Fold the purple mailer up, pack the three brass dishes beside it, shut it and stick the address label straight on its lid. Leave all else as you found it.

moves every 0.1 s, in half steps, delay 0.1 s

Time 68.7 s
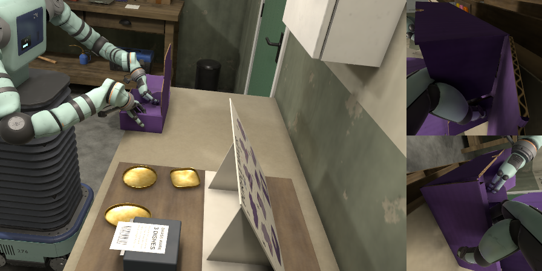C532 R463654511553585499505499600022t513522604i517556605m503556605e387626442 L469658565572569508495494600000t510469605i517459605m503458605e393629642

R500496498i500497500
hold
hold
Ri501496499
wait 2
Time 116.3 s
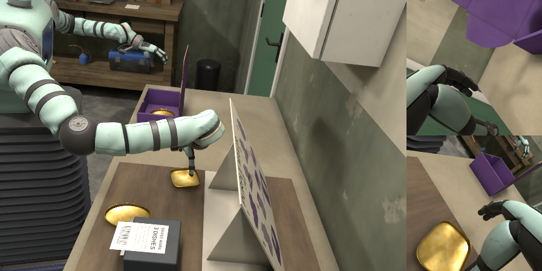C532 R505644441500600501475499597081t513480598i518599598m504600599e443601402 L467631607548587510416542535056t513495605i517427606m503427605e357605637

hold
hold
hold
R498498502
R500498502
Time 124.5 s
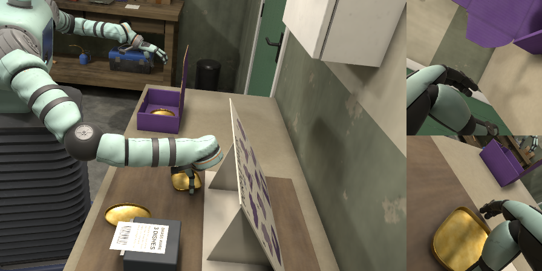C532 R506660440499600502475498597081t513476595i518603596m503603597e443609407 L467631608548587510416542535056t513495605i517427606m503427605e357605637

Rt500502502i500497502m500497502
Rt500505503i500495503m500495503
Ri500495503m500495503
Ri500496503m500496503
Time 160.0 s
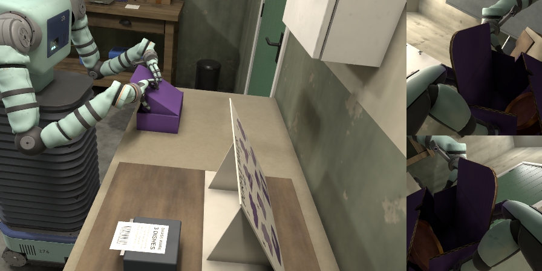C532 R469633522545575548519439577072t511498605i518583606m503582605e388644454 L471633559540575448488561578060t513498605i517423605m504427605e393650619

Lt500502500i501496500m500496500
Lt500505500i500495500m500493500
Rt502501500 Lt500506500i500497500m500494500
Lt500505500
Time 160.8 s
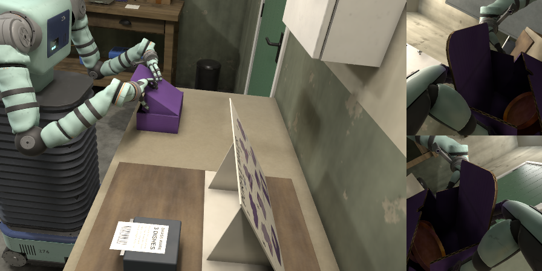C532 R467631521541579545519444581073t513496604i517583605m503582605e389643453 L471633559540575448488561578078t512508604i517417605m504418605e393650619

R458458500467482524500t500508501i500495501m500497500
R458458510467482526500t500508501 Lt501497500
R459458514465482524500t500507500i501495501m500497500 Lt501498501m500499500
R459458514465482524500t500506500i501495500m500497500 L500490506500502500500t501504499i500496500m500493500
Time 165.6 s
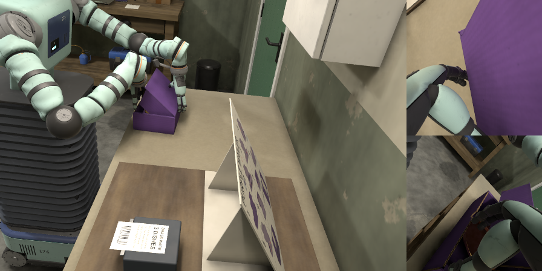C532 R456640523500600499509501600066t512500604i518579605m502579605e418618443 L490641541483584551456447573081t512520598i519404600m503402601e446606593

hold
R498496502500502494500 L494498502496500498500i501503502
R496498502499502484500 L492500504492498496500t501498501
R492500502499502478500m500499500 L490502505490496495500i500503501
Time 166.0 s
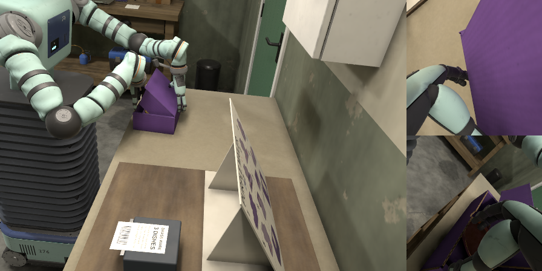C532 R456640523503600499509501600066t512500604i518579605m502579605e418619443 L490641541484585550455449573081t512520598i519404601m503402601e446607594

R488502505499502474500 L490504507488494495500t502497501
R486502505499500474500m500499500 L490506507486492493500t503497501i500502500
R484502503499500476500e472526501 L490508507486492493500i500501500
R482502503499500480500e474524503 L492508506484494493500t504497502i500500499
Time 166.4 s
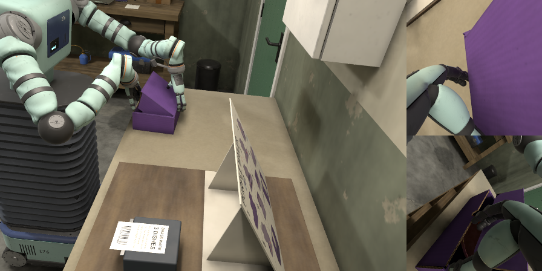C532 R454641523522598498509500600065t512500604i518579605m503578605e413623442 L489642541485590542449457575081t511519598i518405601m503402601e445610598

R482500503497500486500m499500500 L492508506483496491500
R478496505 L492508504485496491500t503497502i501500500
R474492505500502504500m499501500 L492508506483496491500i501499500
R474482503503502514500m500501500 L492508506483496489500t502496501
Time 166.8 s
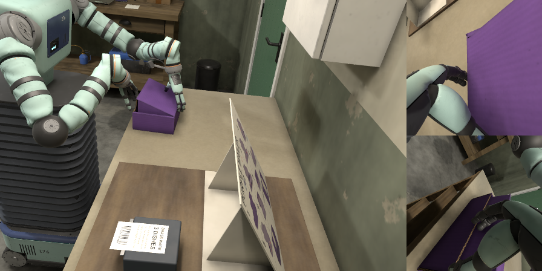C532 R450641524529596497510500600065t512500604i518579605m503578605e409626442 L488644541490595530444470577081t514519599i518404600m503402601e441617605

R482472503503500522500 L494510506483496489500i500499500
R502470502501500526500 L494510506483498491500
R524474499501500524500 L494508504485500491500i500499500m500501501
R542486506503500522500e537480518 L496492504492500492500t499494503i500505503m500506503
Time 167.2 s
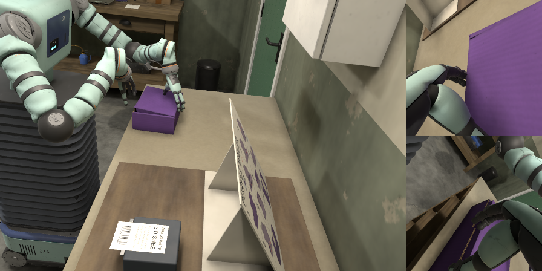C532 R449636524514599498510500600066t512500604i518579605m503578605e414621441 L488646542496598520441481578081t514517599i518402599m503402601e438621608

R553500517503500522500e538492536 L498468502t499490505i500511506m500512504
R545512524501500516500 L495444514496502498500i500502501m500513504
R529522522500500506500 L486428535494502500500t499493503i500498498m500511502
R513526517 L477432555492506500500t500491502i500495497m500510501e500490546
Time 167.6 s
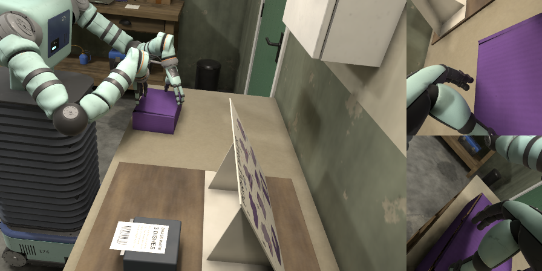C532 R459638528500600500510500600066t512500604i518579605m503578605e421618447 L487638544499599517441486580081t513509604i518407603m504414605e439620611

R502522508 L472446574488508499500t500492501i500496497m500510500
R498516502 L470456584484510501500t500494500i500496497m500505500
R498512500 L470460586484512501500i500497498m500504500
R500508500 L474466573486510501500t500497500i500497498m500502500e469502564
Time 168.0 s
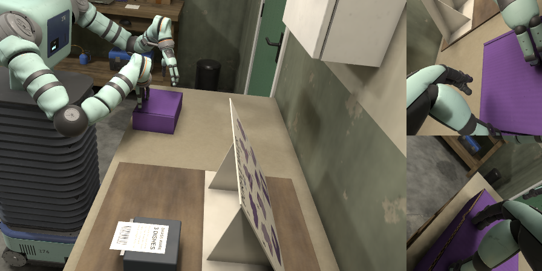C532 R460642529500600500510500600066t512500604i518579605m503578605e421621449 L481626559500600507446495584073t513500605i518406602m504423605e436619625

Rm501501500 L481474557490508501500t500496500i500497498e474502543
L488484535i500506503e485500525
L495492512498502502500t500491501i500511504m500503500e497500510
Lt500499500i500509503m500501500
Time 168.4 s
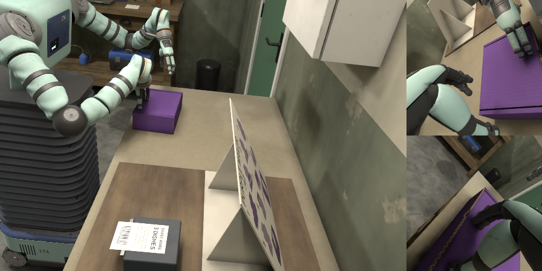C532 R460643529500600500510500600066t512500604i518579605m504578605e420621449 L478622570501600500451500587067t513497605i518409603m504425605e430620636

Li500511501
Rm500501501 Li500510500m500499500
hold
Rm499501501 Lt500497500i500496500m500501500
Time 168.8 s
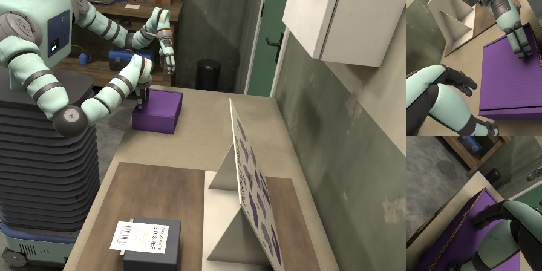C532 R460643529500600500510500600066t512500604i518579605m504578605e420622449 L478622570500600500451500587058t513496605i517424606m504426605e430620637

R498492498t500504500i500495500m499497500 L498498506500498498500t500499500i500499500m500503500
R499462490t500506500i500494500m500491500 L501498528498492492500t500494500i500506500m500508500
R500436470i500494500m500490499 L505496554495486484500t500490500i500508499
R506442422t500505500i500494500m500495500e487460447 L506494580493478476500i500508499e440536533
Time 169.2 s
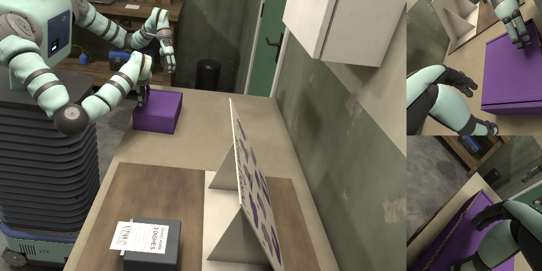C532 R460638527500600500510500600057t512504604i518574605m503573605e421619448 L479622574504600499447503585052t513493605i517426606m504430605e428621639

R509460375500502500500t500505500i500494500m500497500e456464424 L509496596490472470500t500497500i500509500m500505500e423548530
R510476353496512496500t500505500m500498500e435468415 L509496602490472468500t500497500i500504500e417550522
R512488349491526490500e422472422 L511496602492472468500i500505500e418548510
R512492349487538485500t501510499i499494500m500495499e412474429 L511498602492470468500t500497499i500501499e422546498
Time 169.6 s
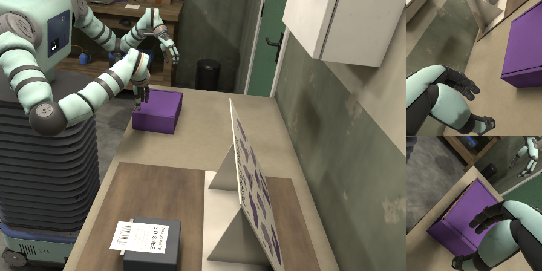C532 R463630500503600498517501599046t512509604i518568605m503569605e413611433 L482621595527596494435523572039t513486605i517434606m504436605e413630645

R512492349483548479500t500502500i500498500m500499500e407476439 L511500600492472468500t500491498i500506499m500503499e429542490
R512494351483552479500t500499500i500501500m500501500e407480451 L508500580493478474500t500500499i500502500m500500499e447534485
R512494353483552479500e414482464 L505498556495482482500t500502500m500499500e467522486
R514494351481554477500e423490474 L504498530t500504501e485510491
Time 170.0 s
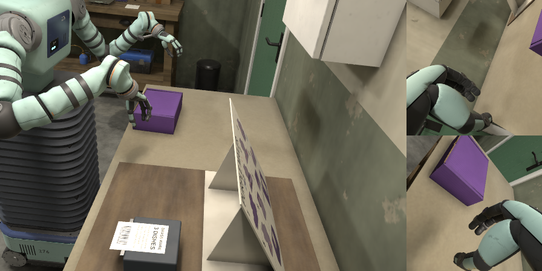C532 R467629463516597482555506583043t513512604i518567605m503568605e388605417 L485621615548588495429542556032t513482604i517437605m504437605e395639644

R514494349481554477500t500499500e431498486 Lm500499501
R512494349481552479500e444506493
R512494351481552477500e458514500
R514494351481554477500e470520506
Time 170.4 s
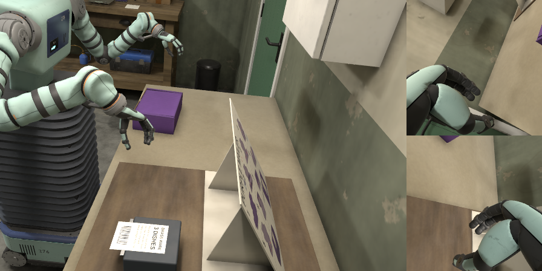C532 R470628434520592465581504559045t512511604i518568605m503568605e377605415 L485621616549587496428542555035t513485605i517437605m504436606e395640643

R514494351481554477500e484524509
R514494351481554477500e499528512
R512494351481554477500e513528513
R514494351481554477500
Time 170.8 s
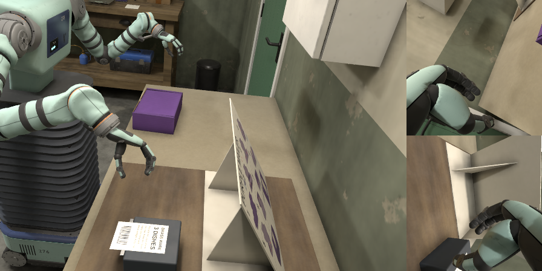C532 R473627400517583447597494523045t512511604i518568605m503568605e373609416 L485621616549587496428542555035t513485605i517437605m504436606e395640643

R513496359483548481500
R508496385489530489500
R506494420
R500494460496502498500
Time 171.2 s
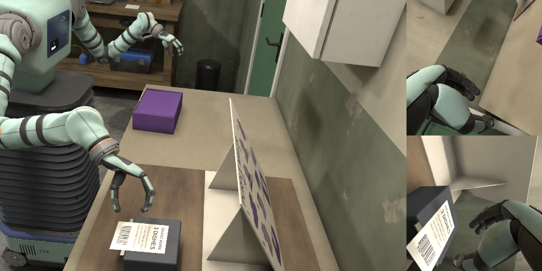C532 R476626372510577436599484496045t512511604i518568605m503568605e379612418 L486621616549587496428542555035t513485605i517437605m504436606e395640643

R497496488
hold
R498498502
hold
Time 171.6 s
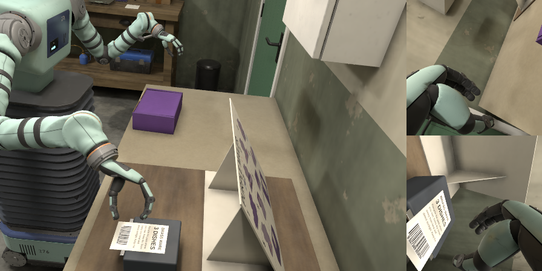C532 R476626369510576435599484496045t512511604i518568605m503568605e381610418 L485621616549587496428542555035t513485605i517437605m504436606e395640643

hold
L498498502
L500498502
hold
L498498502
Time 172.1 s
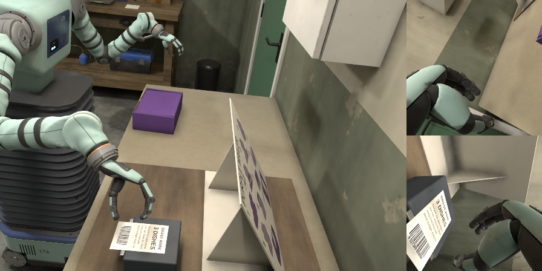C532 R476626369510576435599484496045t512511604i518568605m503568605e381610418 L486621616549587496428542555035t513485605i517437605m504436606e395640643

hold
hold
R494502504500500496500
R486512507499502490500
R478524507499502484500
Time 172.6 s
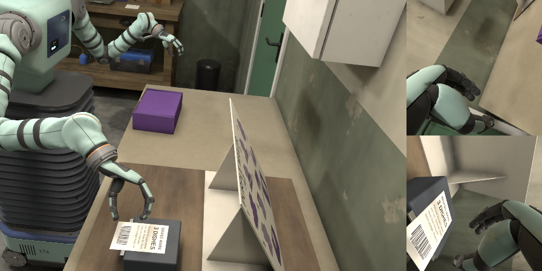C532 R476627369512575435598481496045t512511604i518568605m503568605e380611418 L486621616549587496428542555035t513485605i517437605m504436606e395640643

R474532509499500480500
R476540509499500482500
R484544507499502488500
R492542502498502494500
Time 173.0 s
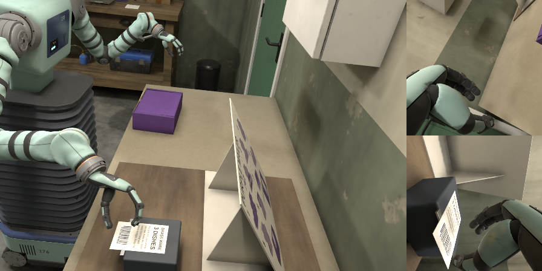C532 R471635371521573435595469495045t512511604i518568605m503568605e372619421 L486621616549587496428542555035t513485605i517437605m504436606e395640643

R498532502
R504518502
R514504501t500501500i500499500
R512496499t500505500i500495500m500495500
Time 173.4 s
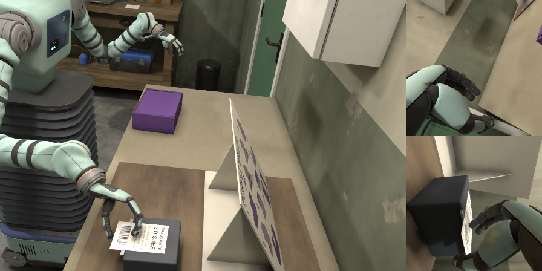C532 R472642371521572434594467495045t512511604i518568605m503568605e372624425 L486621616549587496428542555035t513485605i517437605m504436606e395640643

R504494500
R500492502t500505500i500495500
R498490502t500504500i500495500m500496500
R498488500t500504500i500496500m500496500
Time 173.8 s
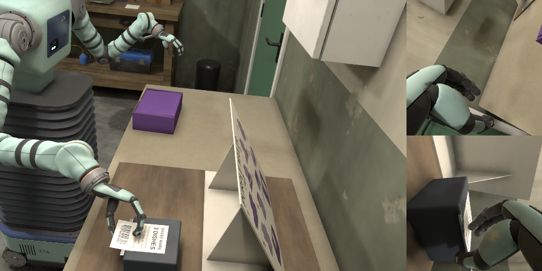C532 R474641371521572434594467495035t513515604i518563605m503564605e374623425 L486621616549587496428542555035t513485605i517437605m504436606e395640643

R498484500t500504500i500496500m500496500
R500482502t500504500i500496500m500496500
R500484502t500504500i500496500m500496500
R500486502t500504500i500496500m500496500
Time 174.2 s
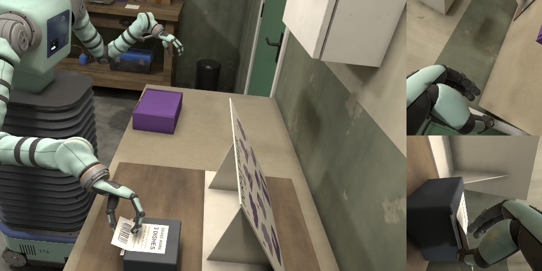C532 R474639371521572434594467495026t513520604i518558605m503559605e374622424 L486621616549587496428542555035t513485605i517437605m504436606e395640643

R500486502t500504500i500496500m500496500
R500488500t500504500i500496500m500496500
R500492500500500498500t500504500i500496500m500496500
R502496502t500504500i500496500m500496500
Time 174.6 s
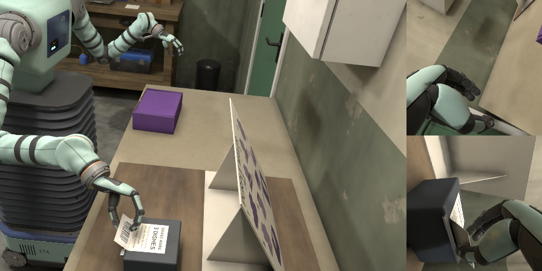C532 R474637371522572434594467495016t513525604i518553605m503554605e374622423 L486621616549587496428542555035t513485605i517437605m504436606e395640643

Rt500504500i500496500m500496500
Rt500504500i500496500m500496500
R500496500t500504500i500495500m500495500
Rt500504500i500495500m500495500
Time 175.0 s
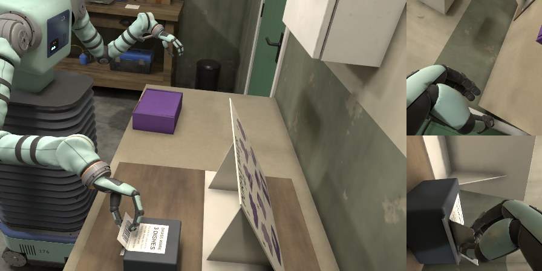C532 R475637371522572434594467495008t513528604i518549605m504549605e375622424 L486621616549587496428542555035t513485605i517437605m504436606e395640643

Rt500505500i500495500m500495500
Rt500505500i500495500m500495500
Rt500505500i500496500m500496500
Rt500502500i500498500m500500499
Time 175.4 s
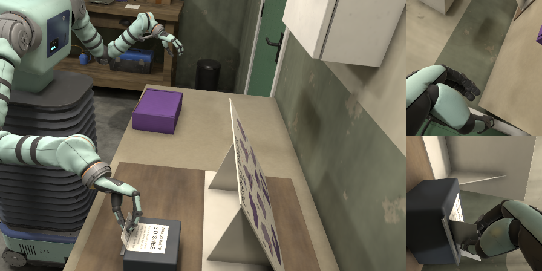C532 R475637371522572434594467495000t513533605i518544606m503544606e375622423 L486621616549587496428542555035t513485605i517437605m504436606e395640643

Rt500509496i499494497m500498498
R498494500t501516493i499490495m500496497
R502484502t502520491i499488494m500494497
R506470502i499488494
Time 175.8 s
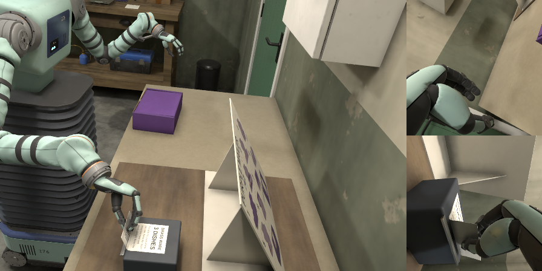C532 R475636371522572434594467495000t513534604i518543605m503544605e375621423 L486621616549587496428542555035t513485605i517437605m504436606e395640643

R512458501m501493497
R520452501
R526446501
R530444500
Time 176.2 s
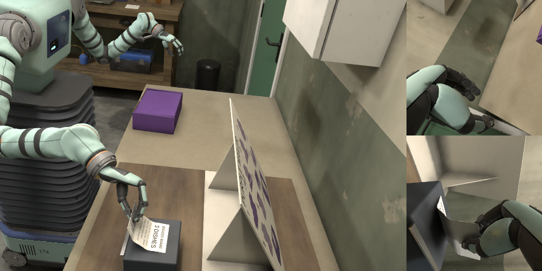C532 R479628370522572434594467495000t513535604i519542605m504543605e378618422 L486621616549587496428542555035t513485605i517437605m504436606e395640643

R532446500
R530446500
R526442501
R520442501
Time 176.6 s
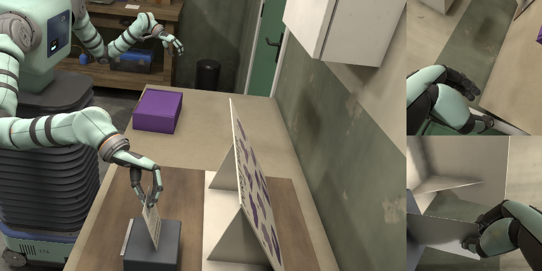C532 R486616370522572434594467495000t513535604i519542605m504543605e386612420 L486621616549587496428542555035t513485605i517437605m504436606e395640643

R514440501
R510444501
R506466500
R500488502
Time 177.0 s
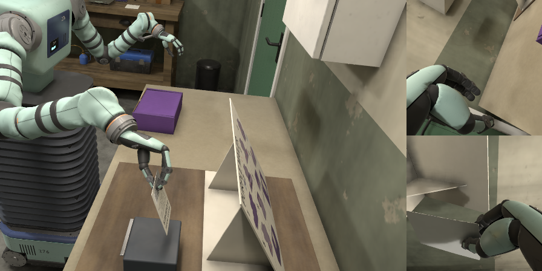C532 R490605370522572434594467495000t513535604i519542605m504543605e393605419 L486621616549587496428542555035t513485605i517437605m504436606e395640643

hold
hold
R494500534 L497500482
R492504573 L498504460500504502500
